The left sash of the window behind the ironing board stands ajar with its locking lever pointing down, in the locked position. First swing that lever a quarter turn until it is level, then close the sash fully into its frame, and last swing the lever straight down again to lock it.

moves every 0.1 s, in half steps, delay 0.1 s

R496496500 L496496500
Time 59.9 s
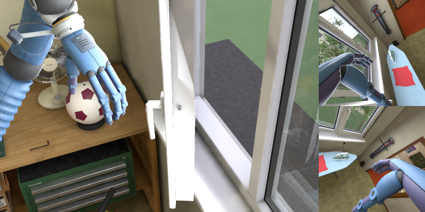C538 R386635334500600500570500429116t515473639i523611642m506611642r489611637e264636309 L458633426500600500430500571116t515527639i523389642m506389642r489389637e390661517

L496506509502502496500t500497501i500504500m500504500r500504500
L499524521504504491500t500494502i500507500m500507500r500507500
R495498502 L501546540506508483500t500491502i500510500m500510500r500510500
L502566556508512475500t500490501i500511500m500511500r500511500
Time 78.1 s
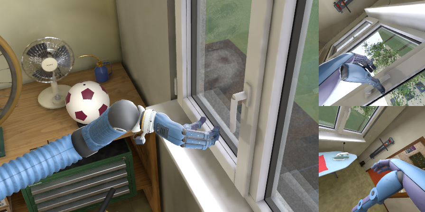C538 R386635334500600500570500429116t515473639i523611642m506611642r489611637e264637309 L525692469590517540459503591058t515495643i523422642m506423642r489421637e417764538

hold
hold
hold
hold
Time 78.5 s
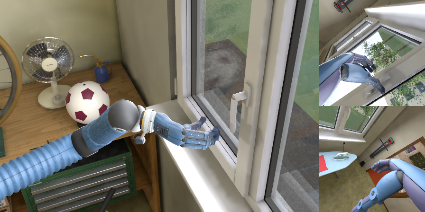C538 R386635334500600500570500429116t515473639i523611642m506611642r489611637e264637309 L525692469590517540459503591058t515495643i523422642m506423642r489421637e417764538

done
